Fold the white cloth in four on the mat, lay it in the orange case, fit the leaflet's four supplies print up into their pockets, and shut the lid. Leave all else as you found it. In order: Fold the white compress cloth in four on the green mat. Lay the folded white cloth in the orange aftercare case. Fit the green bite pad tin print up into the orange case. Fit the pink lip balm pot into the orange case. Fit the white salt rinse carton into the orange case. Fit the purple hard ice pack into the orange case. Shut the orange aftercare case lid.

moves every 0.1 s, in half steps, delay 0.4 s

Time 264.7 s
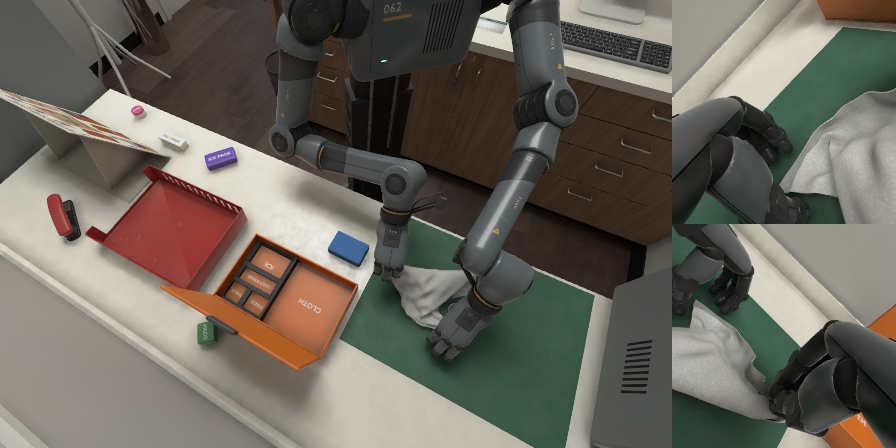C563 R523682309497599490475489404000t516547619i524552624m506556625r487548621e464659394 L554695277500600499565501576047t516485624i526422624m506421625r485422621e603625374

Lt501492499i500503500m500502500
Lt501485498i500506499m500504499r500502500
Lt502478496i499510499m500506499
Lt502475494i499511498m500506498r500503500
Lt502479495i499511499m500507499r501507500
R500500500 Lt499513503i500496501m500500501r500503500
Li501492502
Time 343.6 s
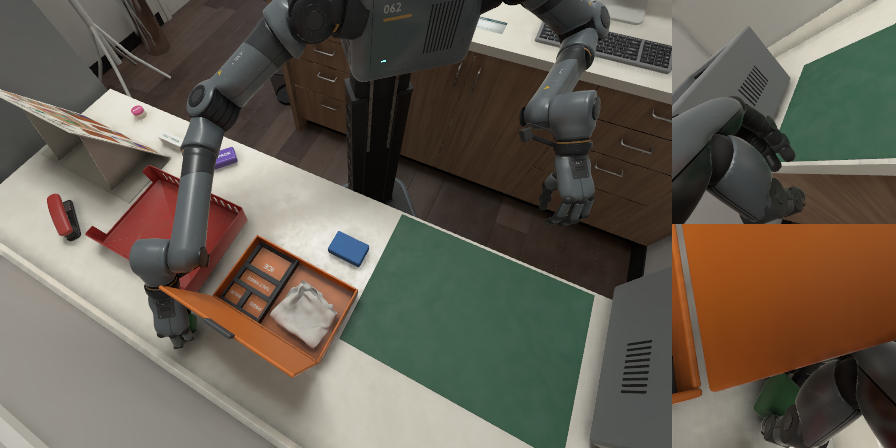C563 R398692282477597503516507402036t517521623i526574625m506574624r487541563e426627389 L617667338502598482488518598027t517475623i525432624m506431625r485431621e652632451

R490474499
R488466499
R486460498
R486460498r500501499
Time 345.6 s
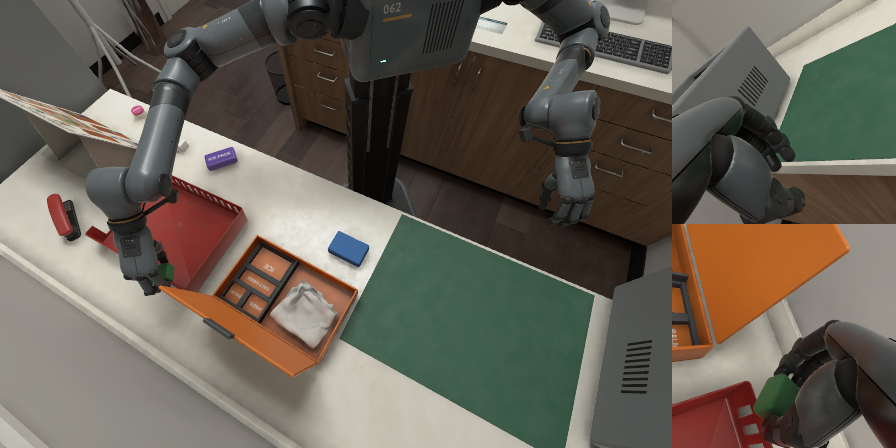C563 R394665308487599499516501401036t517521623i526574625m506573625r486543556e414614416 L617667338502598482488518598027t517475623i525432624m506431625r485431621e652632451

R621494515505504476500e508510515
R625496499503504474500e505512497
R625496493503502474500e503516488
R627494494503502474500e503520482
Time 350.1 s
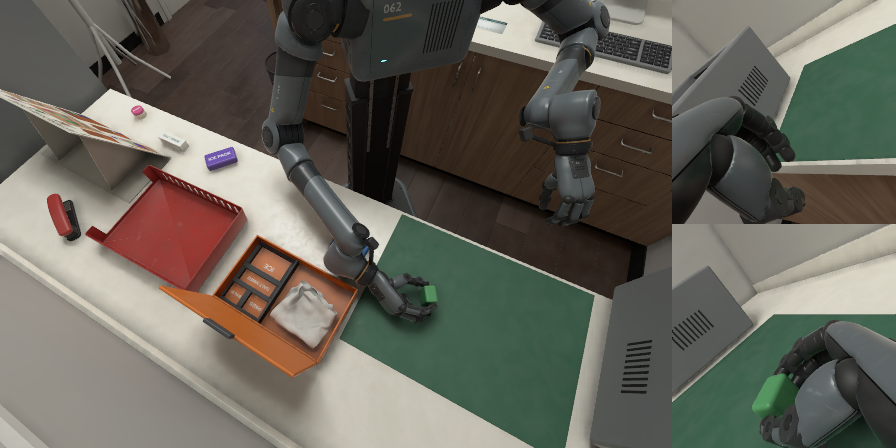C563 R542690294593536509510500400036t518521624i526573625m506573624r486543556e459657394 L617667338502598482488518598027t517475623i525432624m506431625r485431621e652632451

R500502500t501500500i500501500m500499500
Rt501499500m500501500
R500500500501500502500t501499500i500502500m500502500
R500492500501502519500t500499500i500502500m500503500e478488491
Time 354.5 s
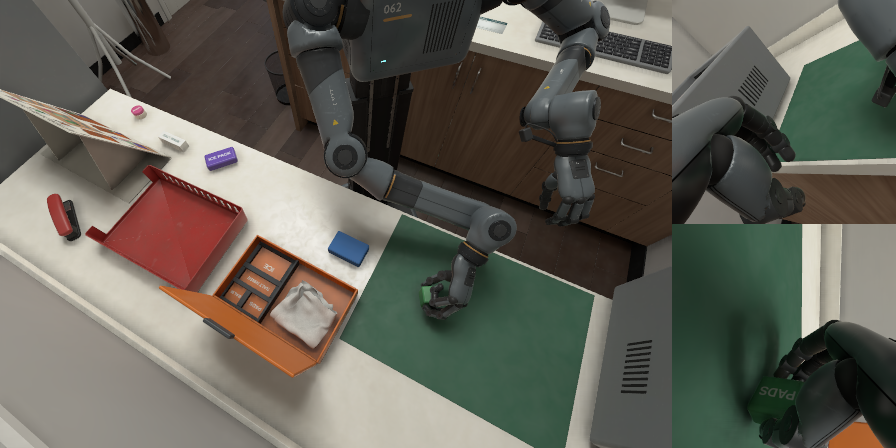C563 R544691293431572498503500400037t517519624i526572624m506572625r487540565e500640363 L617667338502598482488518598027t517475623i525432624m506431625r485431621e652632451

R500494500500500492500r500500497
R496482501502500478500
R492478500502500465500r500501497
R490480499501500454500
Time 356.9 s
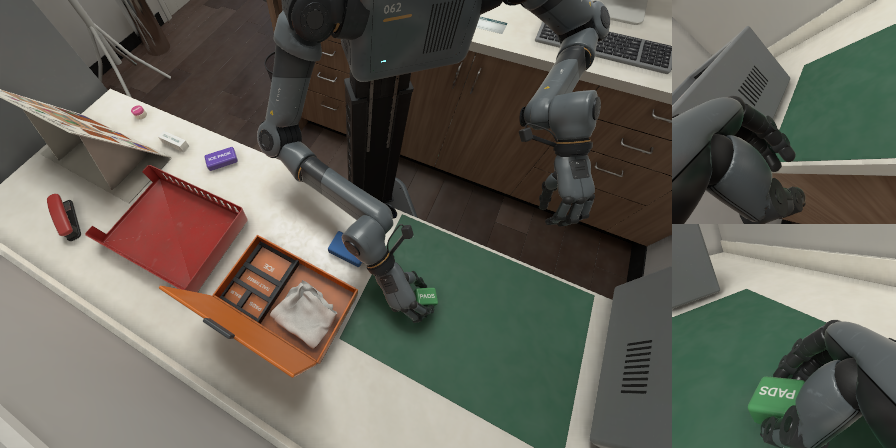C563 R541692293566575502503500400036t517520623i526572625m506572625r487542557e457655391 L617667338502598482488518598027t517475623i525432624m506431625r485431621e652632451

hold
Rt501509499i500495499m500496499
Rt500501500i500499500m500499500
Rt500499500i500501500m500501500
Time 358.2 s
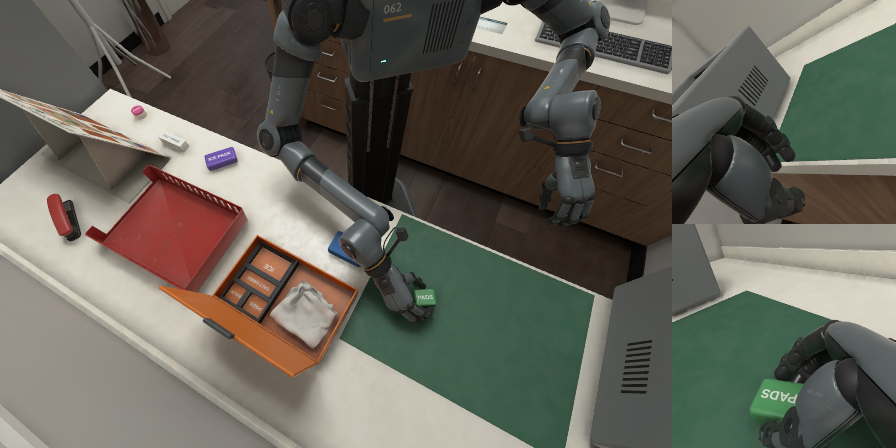C563 R541693293570572502503500400044t516516624i526577625m506576625r487542557e457655392 L617667338502598482488518598027t517475623i525432624m506431625r485431621e652632451

R496490499r500500502
R490478499t500498500
R489468501498490506500t500498500i500502500
R498462501495472515500
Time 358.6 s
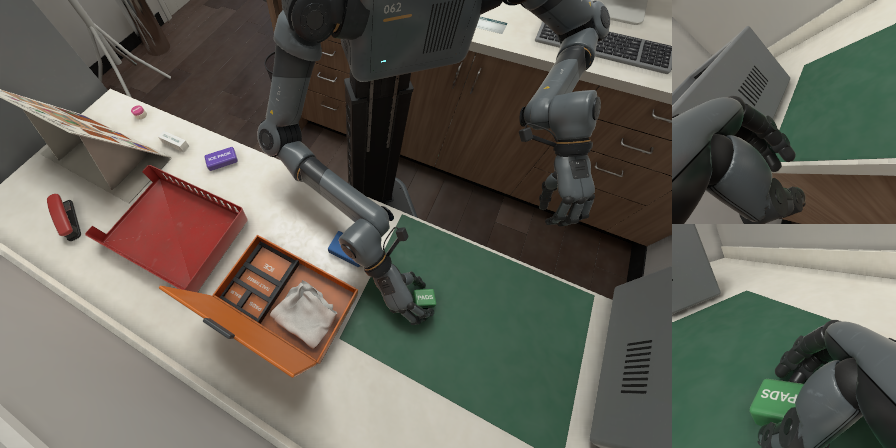C563 R541693293570572502503500400050t516514624i527580625m506580625r487540564e457655392 L617667338502598482488518598027t517475623i525432624m506431625r485431621e652632451

R506462500493458523500t500498500i500502500m500502500
R511466499493450525500
R511472499490448526500t500498500i500502500
R511476499486446525500
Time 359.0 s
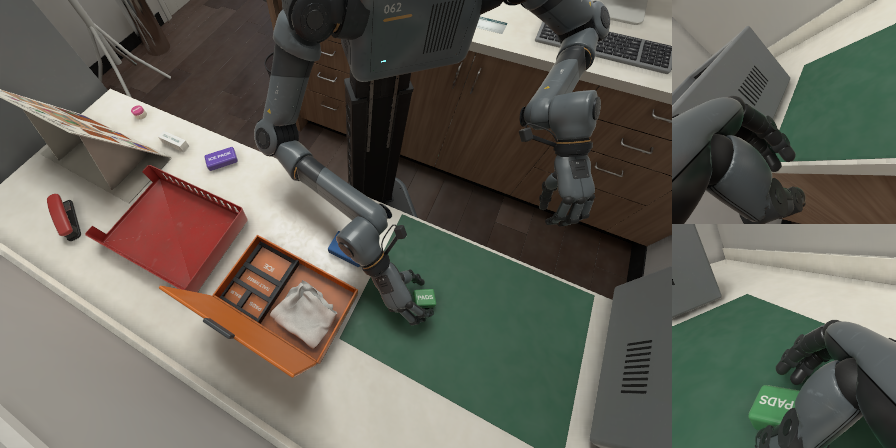C563 R540688293567574505508499400057t517510624i527584625m506584625r487540566e452651387 L617667338502598482488518598027t517475623i525432624m506431625r485431621e652632451

R510484503483446522500t500499500
R508490502478448519500
R505496504476448518500m500501500
R505498504475448515500
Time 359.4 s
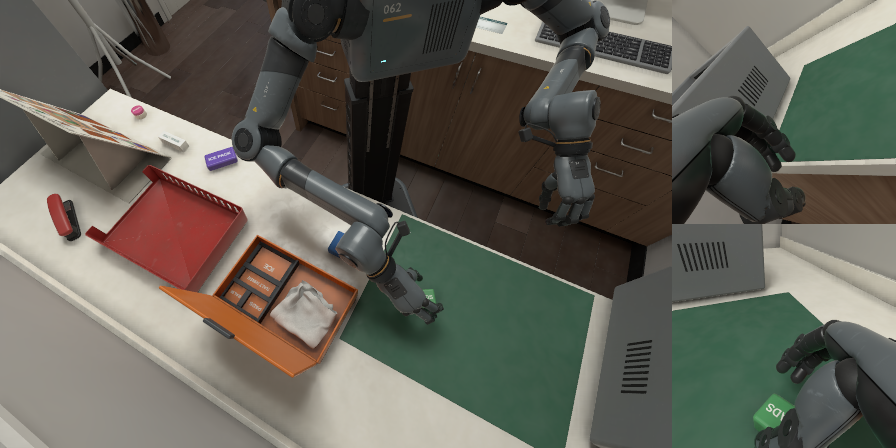C563 R541682293551584519539497408060t517508624i527585625m506585625r487540566e447640375 L617667337502598482488518598027t517475623i525432624m506431625r485431621e652632451

R503500503475448515500
R503502503475450515500
R505502506473448515500
R503504505473448513500
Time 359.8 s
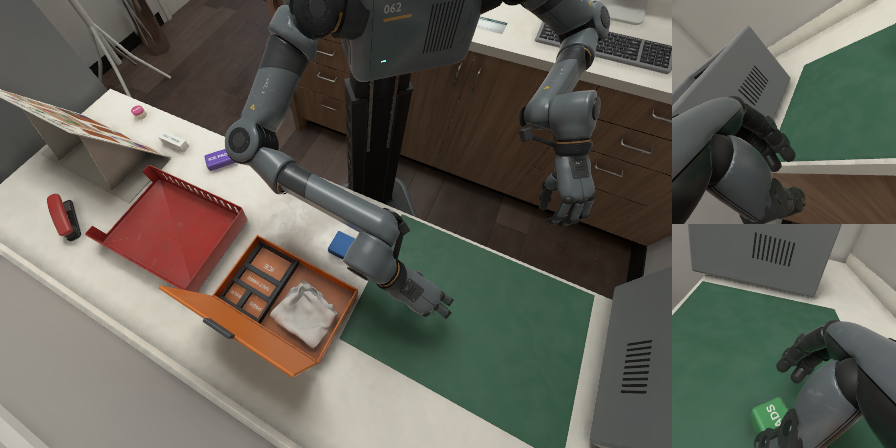C563 R542679294529593521572494431062t517507624i527586625m506586625r487540566e449631365 L617667338502598482488518598027t517475623i525432624m506431625r485431621e652632451

R503504505475450514500
R503504505475450514500
R501504504478458510500
R499502504488478505500
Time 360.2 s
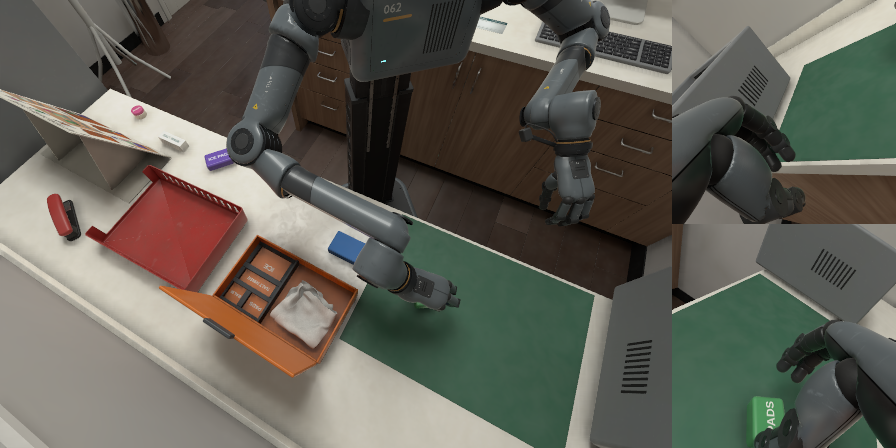C563 R542680294511599510593493465062t517507624i527586625m506586625r487540566e453627360 L617667338502598482488518598027t517475623i525432624m506431625r485431621e652632451

hold
R500498500
hold
hold
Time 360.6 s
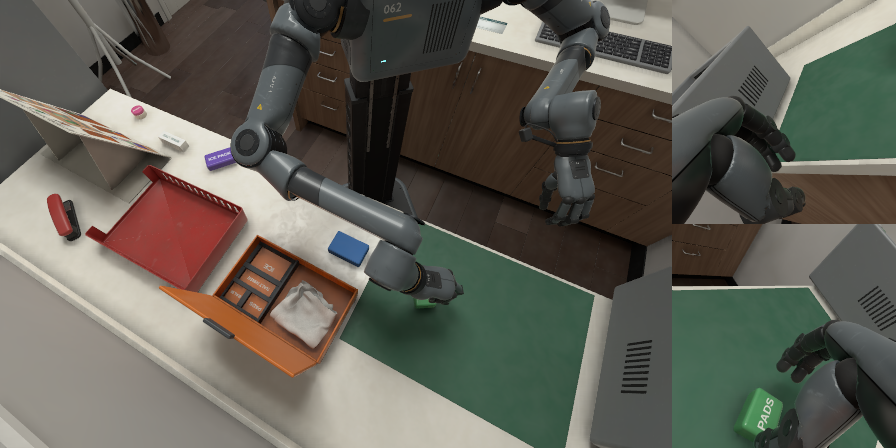C563 R543681295501600494600499500062t517507624i527586625m506586625r487540566e456625357 L617667338502598482488518598027t517475623i525432624m506431625r485431621e652632451

R503514497
R504530495
R504538495
R502536494
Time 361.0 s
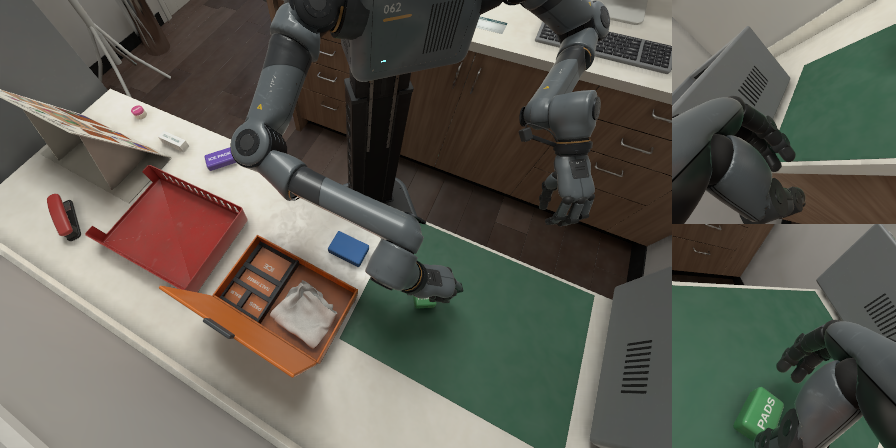C563 R542681295501600493600500503062t517507624i527586625m506586625r487540566e456625357 L617667338502598482488518598027t517475623i525432624m506431625r485431621e652632451

R501532498
R500526500
R501514502
R500504500
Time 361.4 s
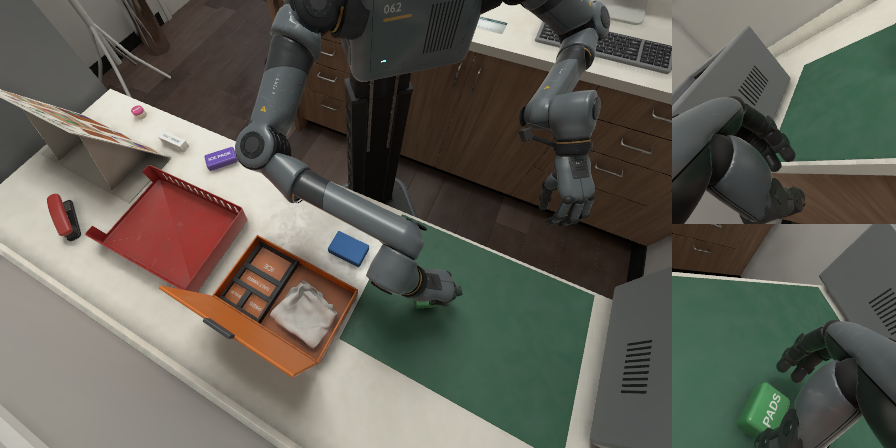C563 R543686294501600493600499503062t517507624i527586625m506586625r487540566e458627357 L617667338502598482488518598027t517475623i525432624m506431625r485431621e652632451

hold
Rt500503500i500499500m500497500
Rt500508500i499493500m500491500
Rt500512500i499490500m500488500
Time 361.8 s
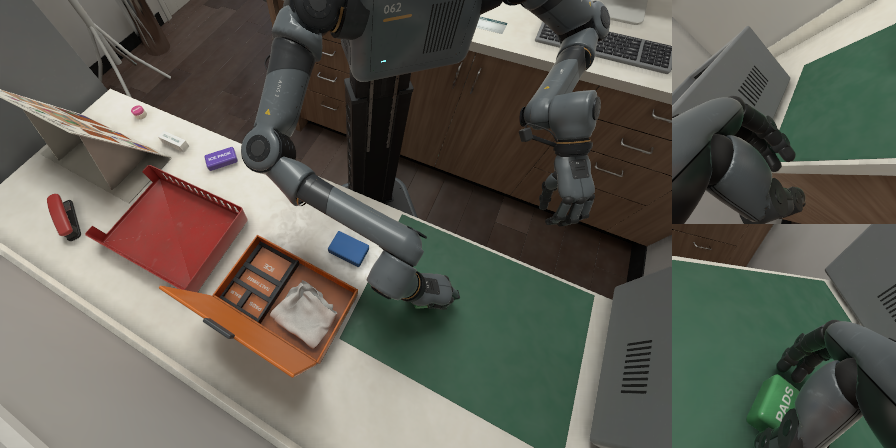C563 R543692294501600493600500503062t517507624i527586625m506586625r487540566e460629357 L617667338502598482488518598027t517475623i525432624m506431625r485431621e652632451

Rt500511500i499490500m500489500
Rt500504500i500495500m500494500
Rt500500499i500498499m500498499
Rt501507499i500496499m500496498r500500499
Rt501515498i500494499m500494498r500500497
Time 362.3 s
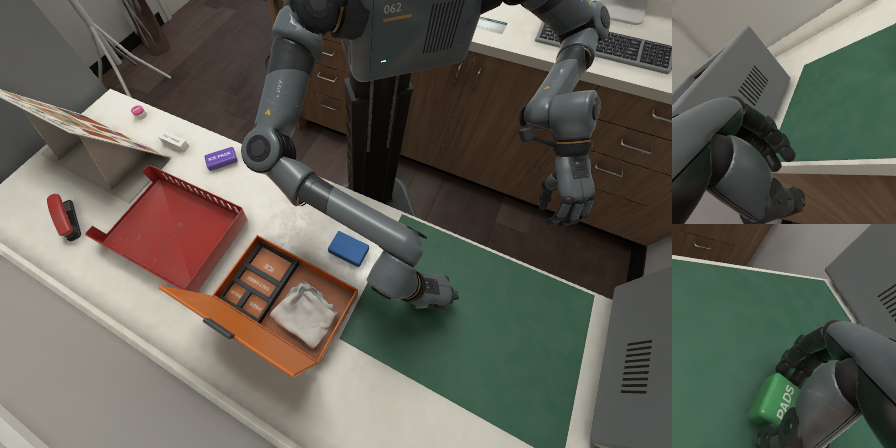C563 R543692294501600493600500503050t517514624i527581625m506579625r487540566e460629357 L617667338502598482488518598027t517475623i525432624m506431625r485431621e652632451

Rt501517498i500494499m500493498
Rt501517497i499492499m500492498r500500497
Rm500491498r500500497
R500492500
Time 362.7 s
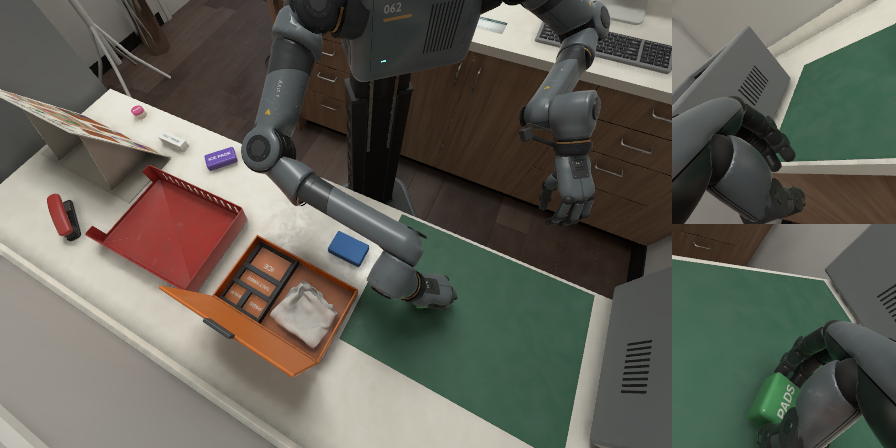C563 R543691294501600493600500503046t517514623i526577625m506576625r487540566e460629357 L617667338502598482488518598027t517475623i525432624m506431625r485431621e652632451

R500484500r500500497
R500472500
R499466502r500500497
R499462502
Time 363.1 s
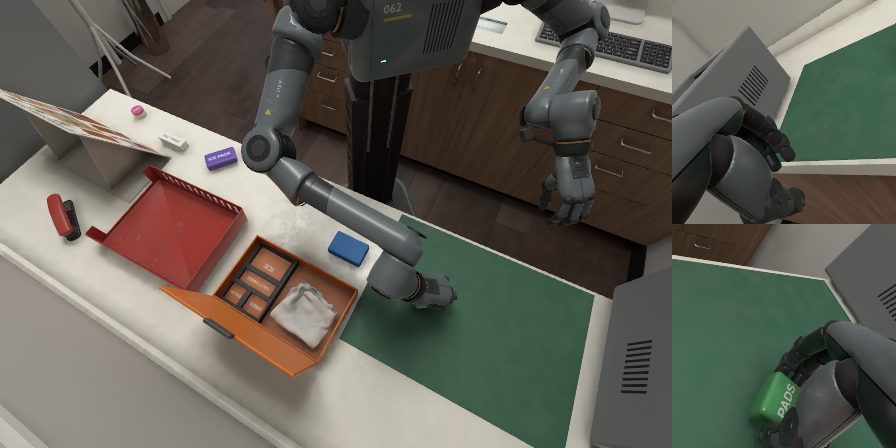C563 R543692294501600493600500503044t517516623i526576625m506576625r487540563e460629357 L617667338502598482488518598027t517475623i525432624m506431625r485431621e652632451

R498466499
R500478500r500501499
hold
hold
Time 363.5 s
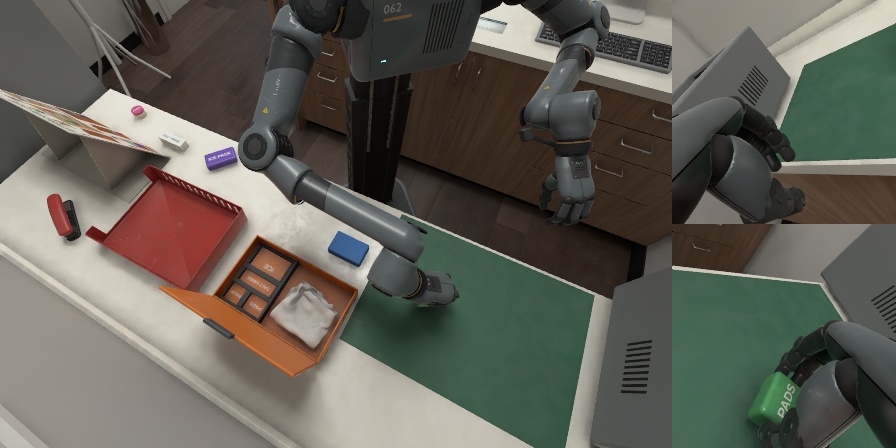C563 R543686294501600493600499503044t517516623i526576625m506576625r487540559e458627357 L617667338502598482488518598027t517475623i525432624m506431625r485431621e652632451

Rr500501499
R498494499
R485470500500504500500
R465448500498508499500
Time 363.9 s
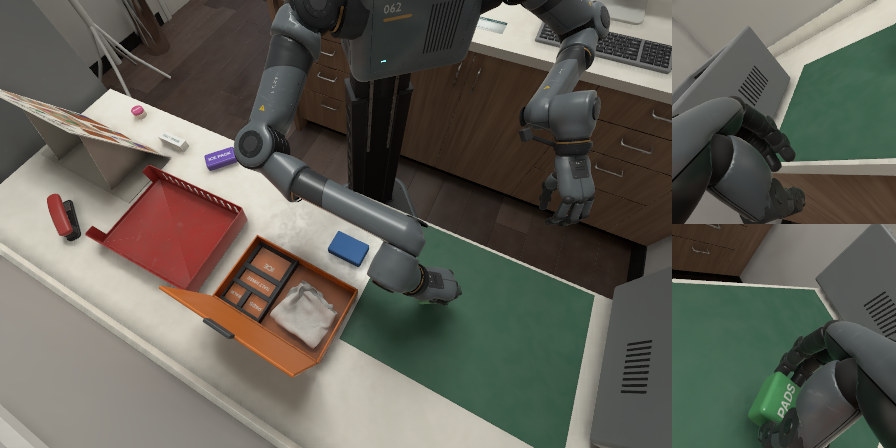C563 R543682294501600493600500503044t517516623i526576625m506576625r487541558e457626356 L617667338502598482488518598027t517475623i525432624m506431625r485431621e652632451

R425450501497514497500
R391466501497520495500e409472546
R372486504498520493500e405470560
R365496504498520493500
R367500507497520495500
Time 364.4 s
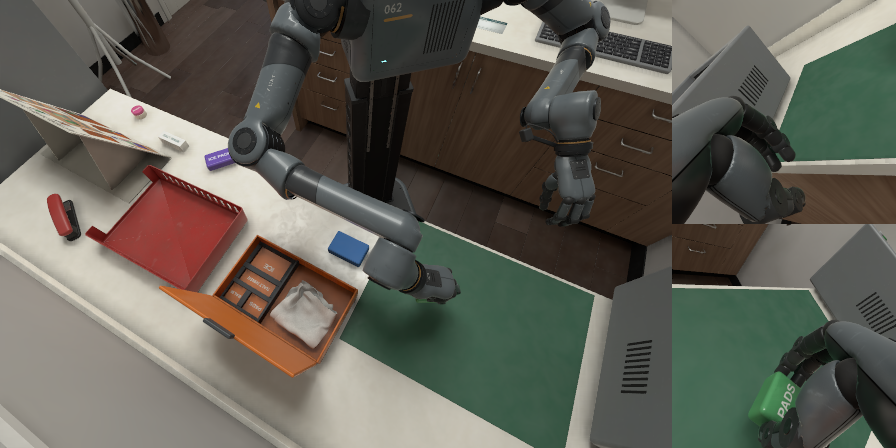C563 R538674293501600492600499499044t517516623i526576625m506576625r487542557e449622359 L617667337502598482488518598027t517475623i525432624m506431625r485431621e652632451

R370500510497520495500
R369500514497520495500
R368500517497520497500
R369498520497520497500e455438568
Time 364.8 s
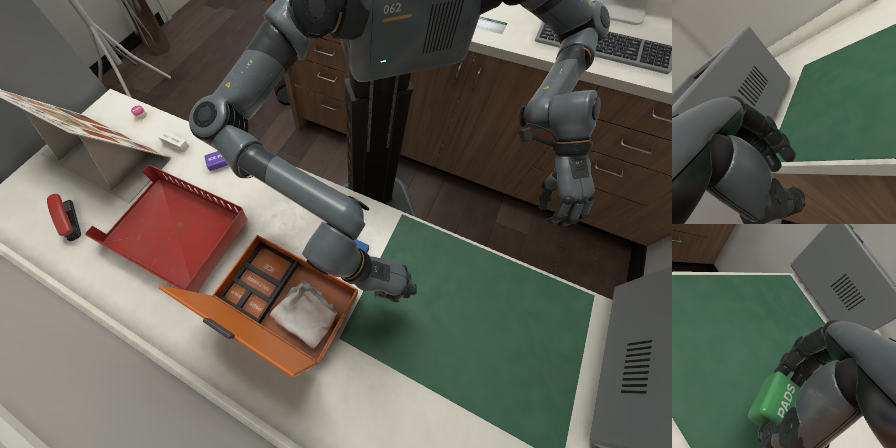C563 R514671294504599489599495485044t517516623i526576625m506576625r487542557e433618369 L617667338502598482488518598027t517475623i525432624m506431625r485431621e652632451

R369498522497520495500e465432563
R370496524497522497500
R372500523497520497500
R383512507499518498500
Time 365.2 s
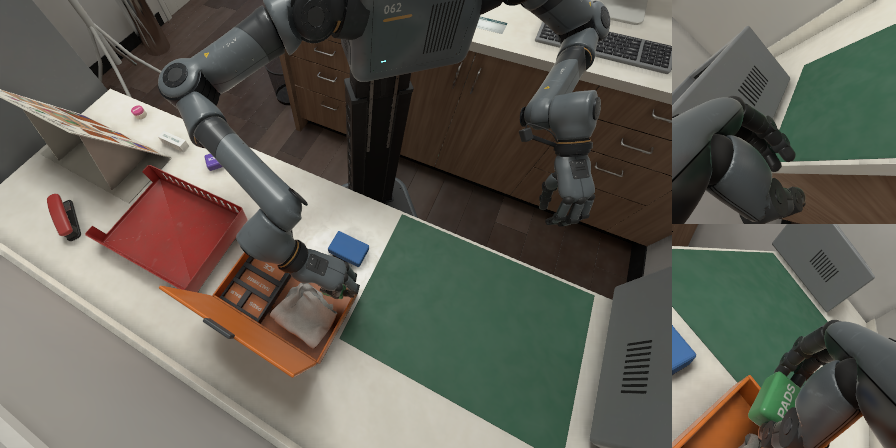C563 R486670297505599485595490471044t517516623i526576625m506576625r487542557e419608386 L617667338502598482488518598027t517475623i525432624m506431625r485431621e652632451

R394526485499516498500
R418536466498510499500
R446540455
R476528470500502500500
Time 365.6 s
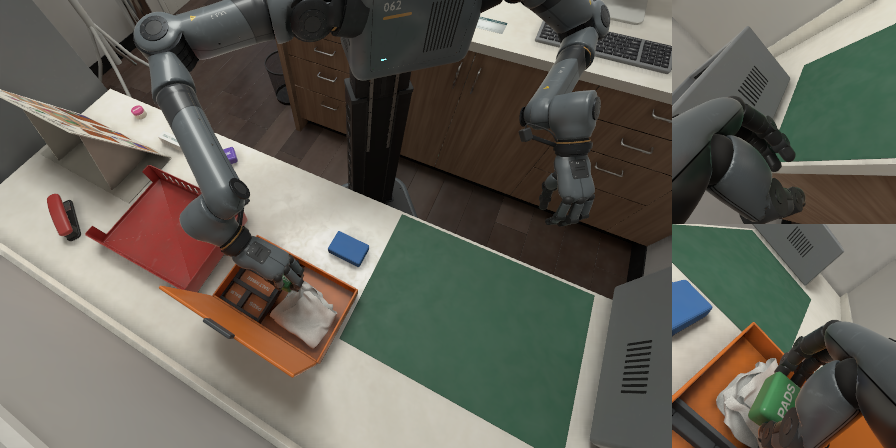C563 R455670302506598480589486456044t517516623i526576625m506576625r487542557e413595401 L617667338502598482488518598027t517475623i525432624m506431625r485431621e652631451

R495510490
hold
hold
hold
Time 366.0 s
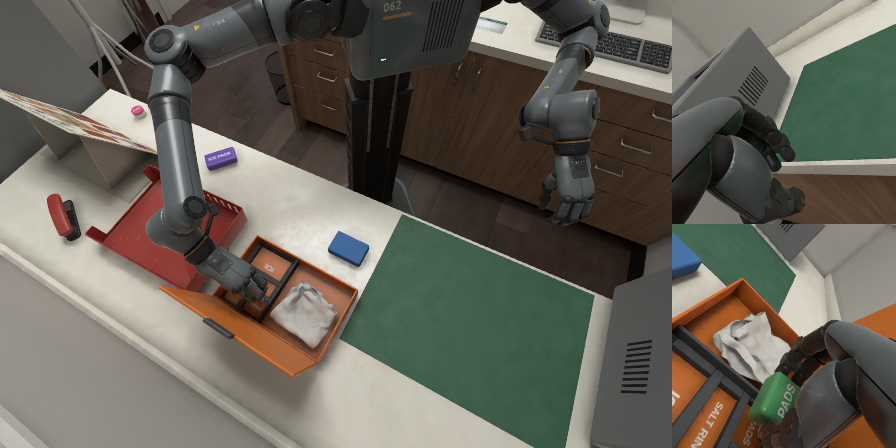C563 R439676296506597479586484451044t517516623i526576625m506576625r487542557e414605399 L617667338502598482488518598027t517475623i525432624m506431625r485431621e652631451

hold
hold
R501500498
hold
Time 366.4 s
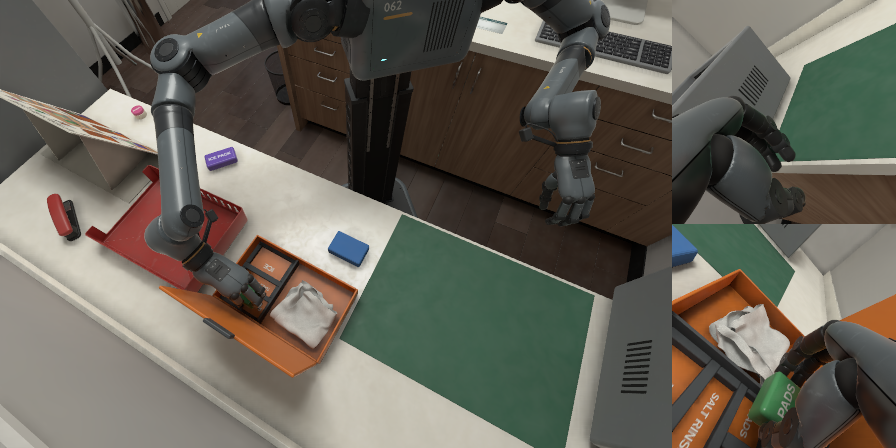C563 R439677295506597478585484450044t517516623i526576625m506576625r487542557e415606398 L617667338502598482488518598027t517475623i525432624m506431625r485431621e652631451

hold
hold
hold
R498518491498498501500
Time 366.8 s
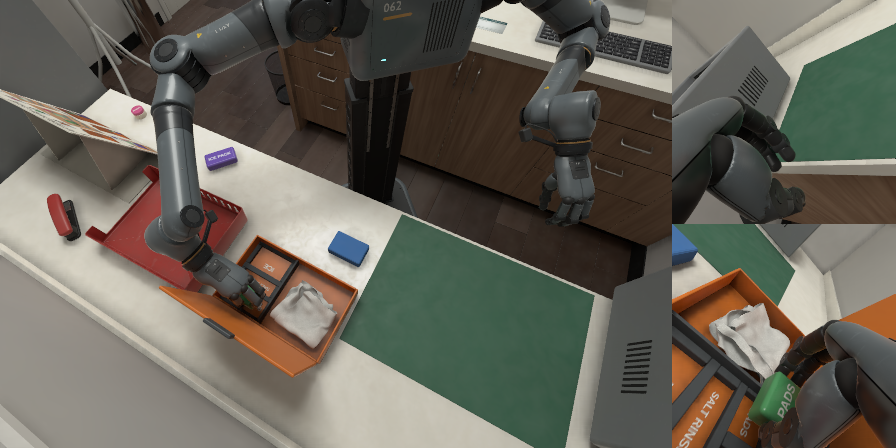C563 R439677294506597479585484450044t517516623i526576625m506576625r487542557e415606398 L617667338502598482488518598027t517475623i525432624m506431625r485431621e652631451

R500534487498496501500
R501536490498496501500e509524484
R500530494
R501522498
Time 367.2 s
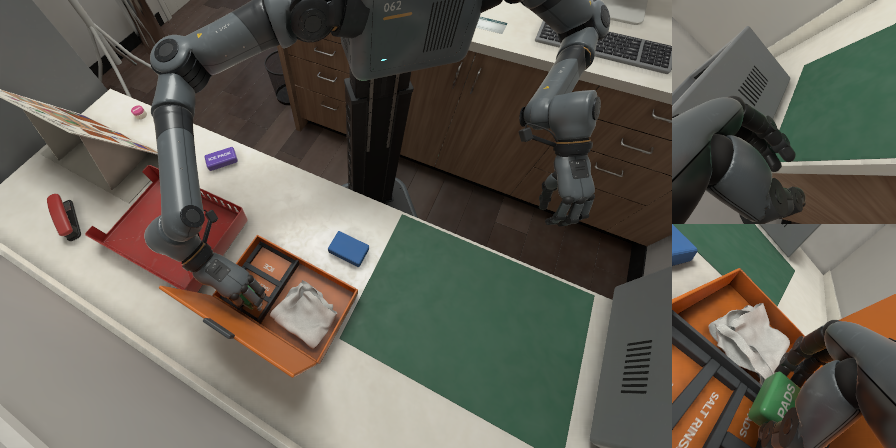C563 R438678294506597478585484450044t517516623i526576625m506576625r487542557e415606398 L617667338502598482488518598027t517475623i525432624m506431625r485431621e652631451

R501516504
R499512504
R499510502502500499500
R500508500
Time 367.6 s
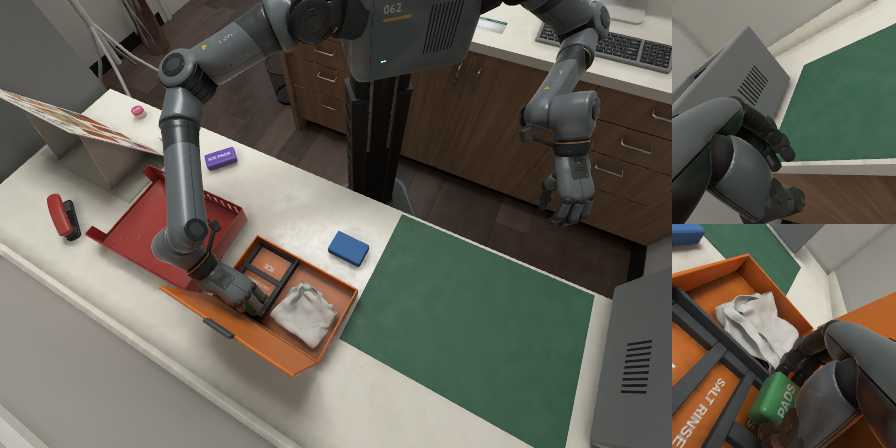C563 R438686292505597477586484452044t517516623i526576625m506576625r487542557e417613395 L617667337502598482488518598027t517475623i525432624m506431625r485431621e652632451

hold
hold
hold
R499504502t501512499i500494500m500493499r500501500
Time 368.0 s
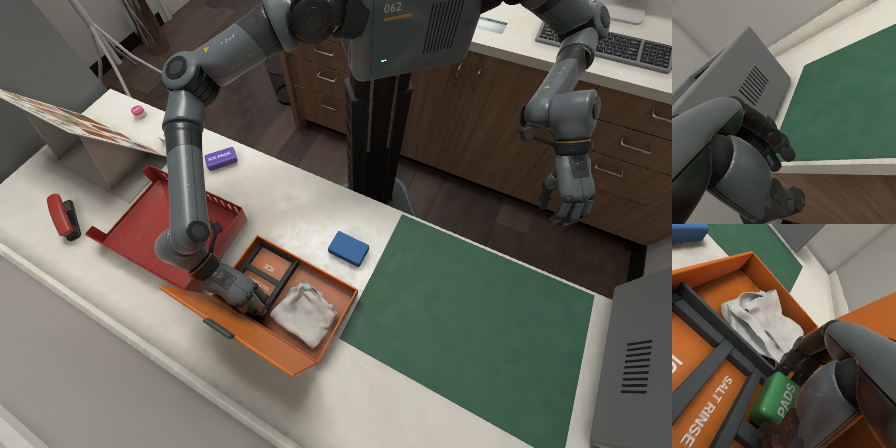C563 R438687293506597478586484452044t516516623i526576625m506576625r487542557e417614395 L617667338502598482488518598027t517475623i525432624m506431625r485431621e652632451

Rt500504500i500498500m500498500r500501500
Rt500499500i500501500m500501500r500499500
Rt500499500r500499500
Rt500499500i500502500m500502500
Rt500498500i500503500m500502500
Ri500504500m500503500
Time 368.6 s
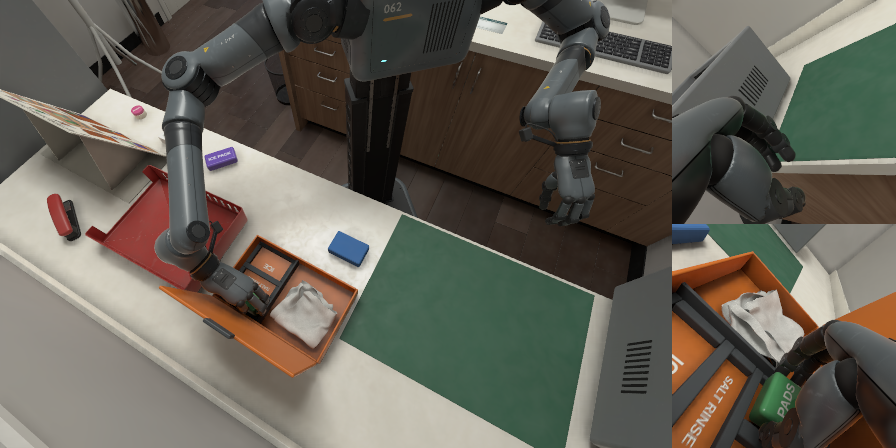C563 R438687293506597478586484452044t516515623i526576625m506576625r486543557e417614395 L617667338502598482488518598027t517475623i525432624m506431625r485431621e652632451

Rt501498500i500505500
Rt500499500i501506500
hold
R502498499i501507500
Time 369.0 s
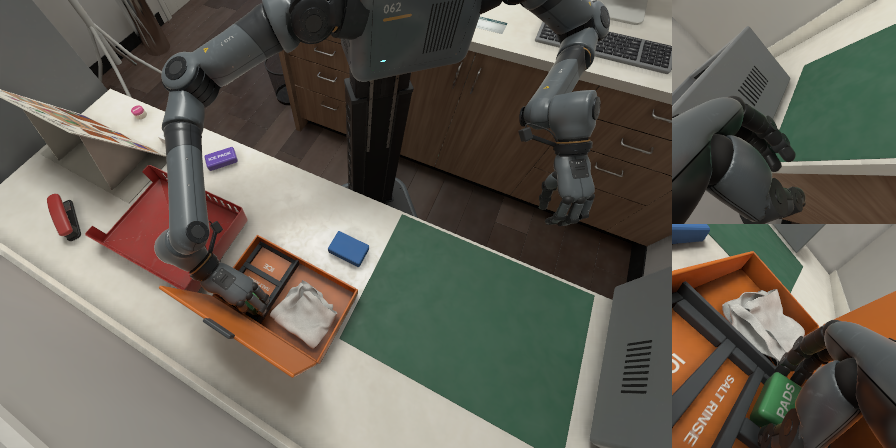C563 R438687293506597478586484452049t516512623i526577625m506578625r487542557e417614395 L617667338502598482488518598027t517475623i525432624m506431625r485431621e652632451

R502482499
R502462499i501507500
R502438507t500501500i500503500m500501500r500500502
R507422519i500498500r500499505
R513418533t501501500i500497500r500498506e479422527
R521424544r500499506e482408534
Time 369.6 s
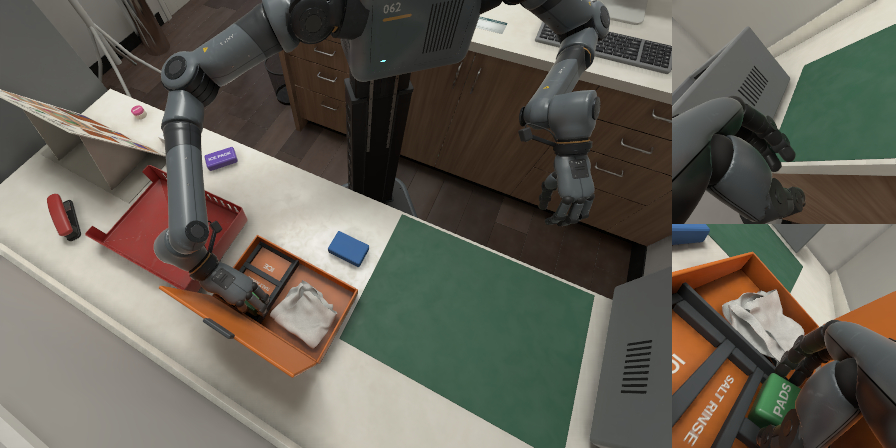C563 R438686293506597478586484452053t516511623i527581625m506580625r487542557e417613395 L617667338502598482488518598027t517475623i525432624m506431625r485431621e652632451

R520440539r500500505
R517460528502500499500i500499500
R509480513r500500502
R501494502r500500501
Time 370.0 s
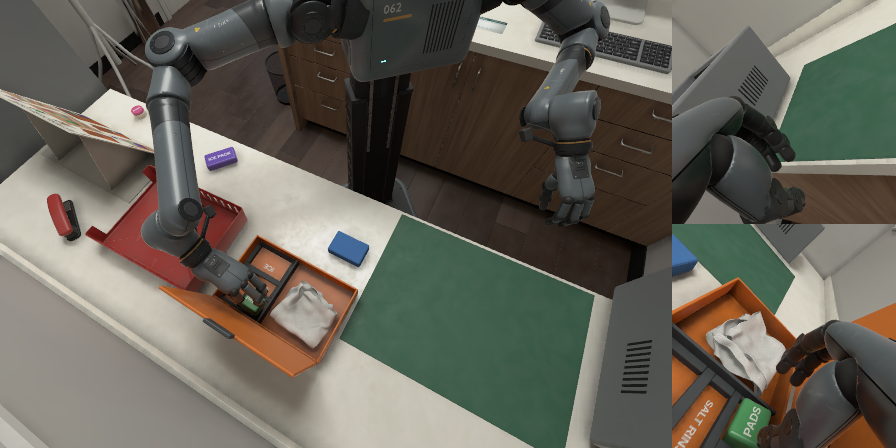C563 R440671296506597478586484452053t516512623i527583625m506581625r487541561e413600400 L617667338502598482488518598027t517475623i525432624m506431625r485431621e652632451

R498500499500500500500
R498500499
hold
hold
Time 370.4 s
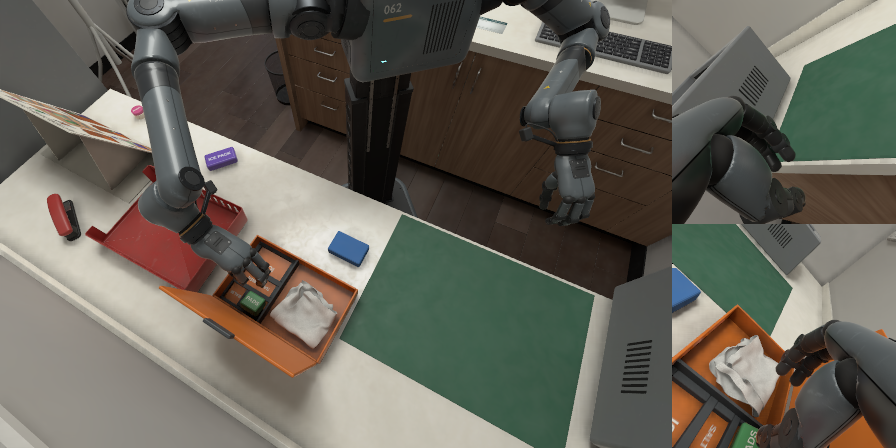C563 R444661303506597478586484452052t517512623i527581624m506581625r487540566e412589405 L617667338502598482488518598027t517475623i525432624m506431625r485431621e652632451

hold
R500500500
R499500502
hold
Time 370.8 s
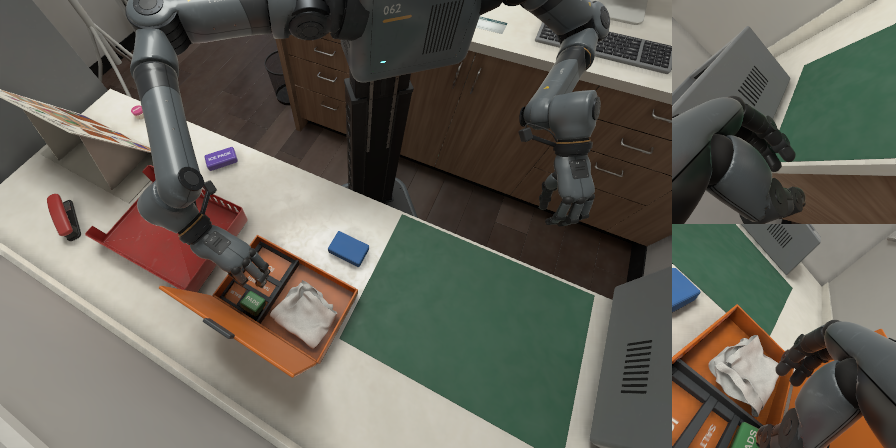C563 R444661303506597478586484452052t517512623i527581624m506581625r487540566e412589405 L617667338502598482488518598027t517475623i525432624m506431625r485431621e652632451

hold
hold
B500500497
B498500488
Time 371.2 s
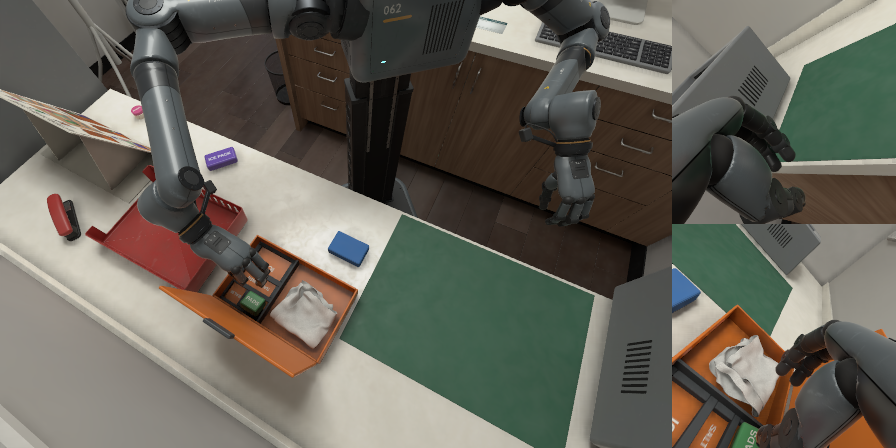C563 R444661303506597478586484452052t517512623i527581624m506581625r487540566e412588405 L617667338502598482488518598027t517475623i525432624m506431625r485431621e652632451

B496500474
L498498501 B494500459
R494498505 B493500447
L496498501 B492500437
B491501431
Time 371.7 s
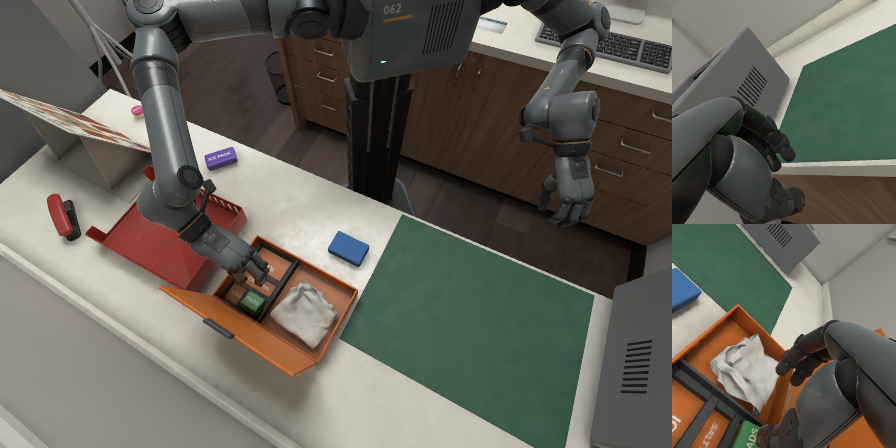C563 R443661304506597478586484451052t517512623i527581624m506581625r487540566e411588407 L616667337502598482489518598027t517475623i525432624m506431625r485431621e652632450

R500500500 B489501425
L500500500 B489501424
B489501424
B490501427
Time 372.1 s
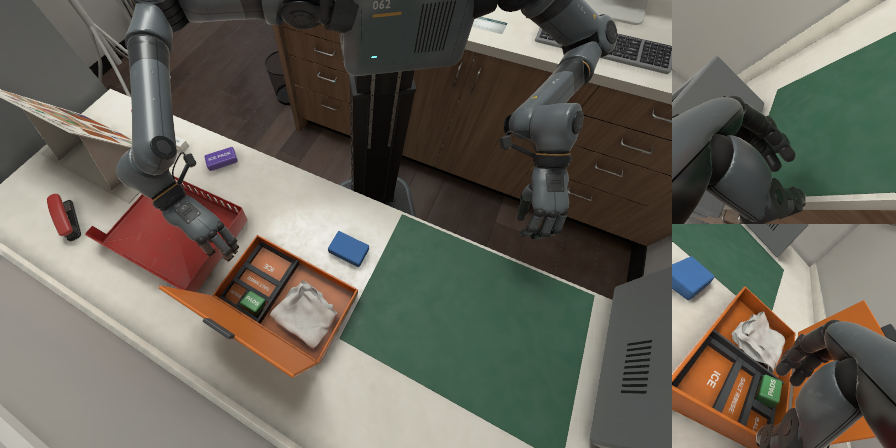C563 R422661322502597478578484439052t517512623i527581624m506581625r487540566e406588428 L598667329499598482503518598027t517475623i525432624m506431625r485431621e651632435

B490501432
B492501440
B493500450
L502500499 B495500462
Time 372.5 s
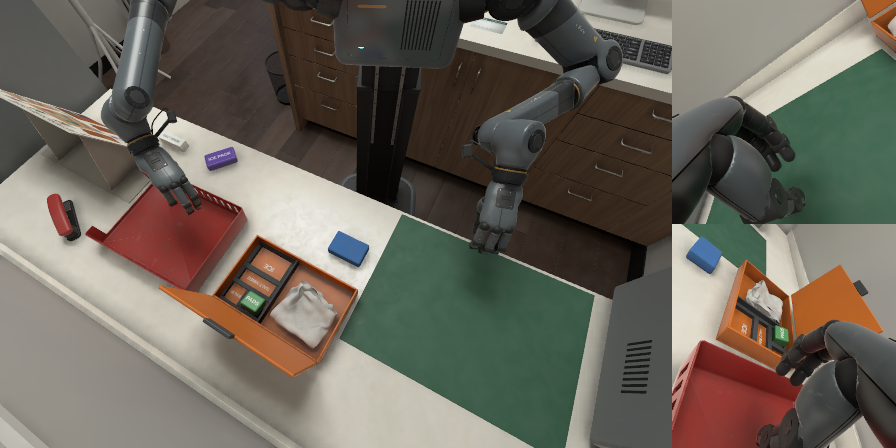C563 R396661355498597478563484424052t517512623i527581624m506581625r487540566e405589462 L570667322496598483525518595027t517475623i525432624m506431625r485431621e645632414

R503500497 B496500476
L504500499 B498500489
R502500494
hold
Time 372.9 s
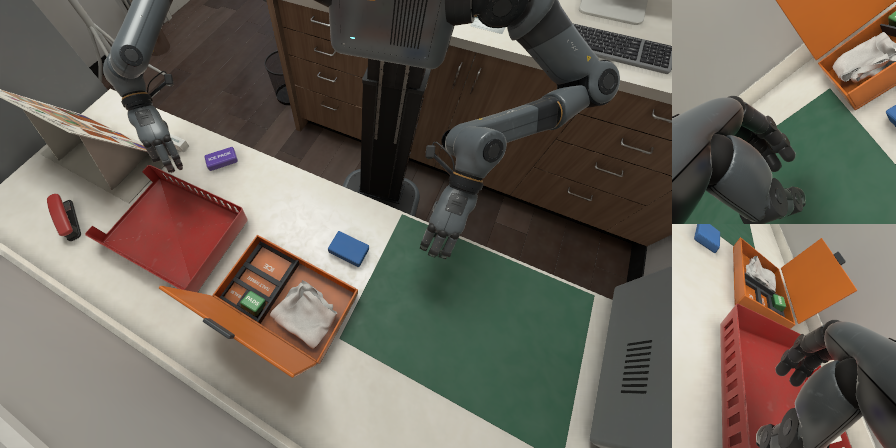C563 R381661386493597478547484413052t517512623i527581624m506581625r487540566e409589489 L545667321493598484542518589027t517475623i525432624m506431625r485431621e636632397

R501500498 L501502498
hold
hold
hold
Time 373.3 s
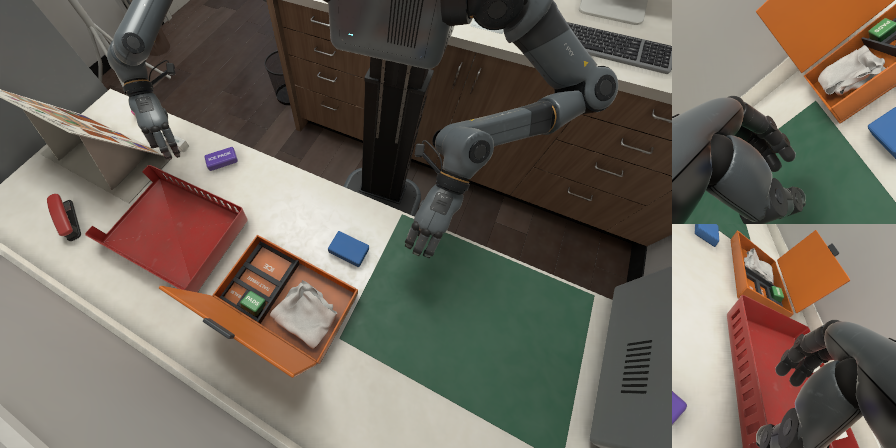C563 R379661393492597478543484411052t517512623i527581624m506581625r487540566e411589496 L540667322492598484546518587027t517475623i525432624m506431625r485431621e634632394

Rt510505501i501507500m500502500r500500501
Rt536523497i502520498m500516502r500500513
Rt552546483i504543487m500544497r499518542
Rt545564465i506551476m500562482r495565550
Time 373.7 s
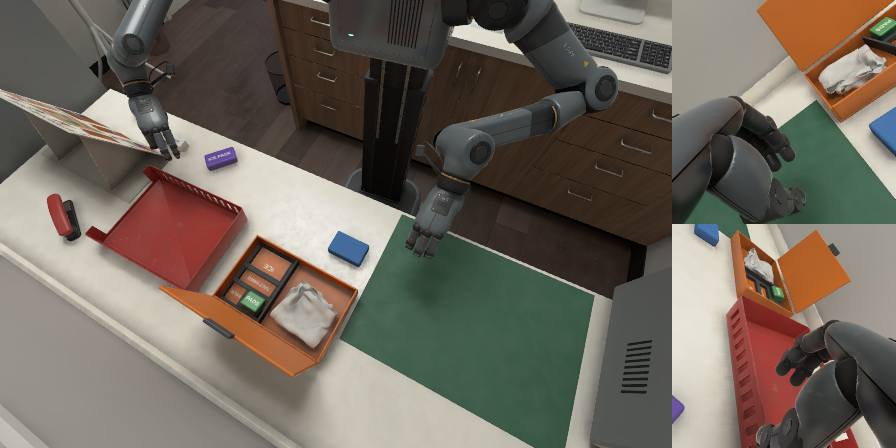C563 R379661393492597479543484411052t517512623i527581624m506581625r487540566e411589495 L540667322492598484546518587027t517475623i525432624m506431625r485431621e634632394

Rt510570455i504536480m500553476r492596523
Rt489550465i502517487m500529480r492588489
Rt484526482i501507493m500506494r496540484
Rt490507497i500497503m500495504r499510492
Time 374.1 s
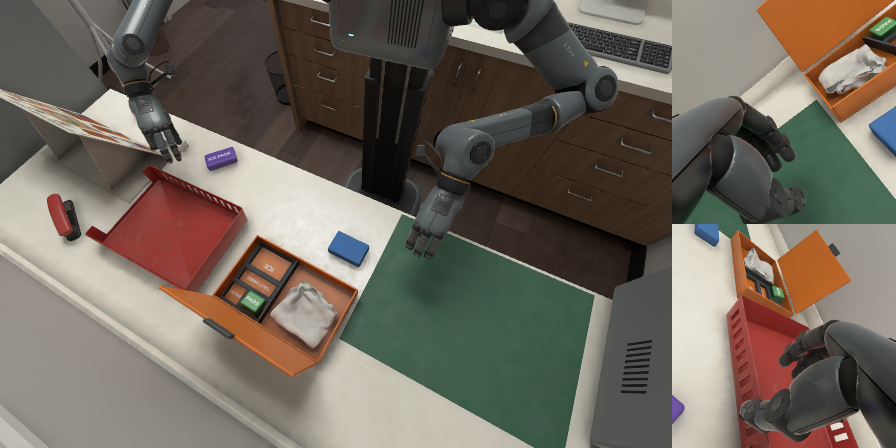C563 R379661393492597479543484411053t551531621i529602622m506599627r487540582e411589495 L540667322492598484546518587027t517475623i525432624m506431625r485431621e634632394

Rt496491507i497470521m500464520r502485510
Rt491476512i493436528m500418509r506442515
Rt481462510i492423519m500406476r508409487
Rt469454500i494436503m500432456r506420456
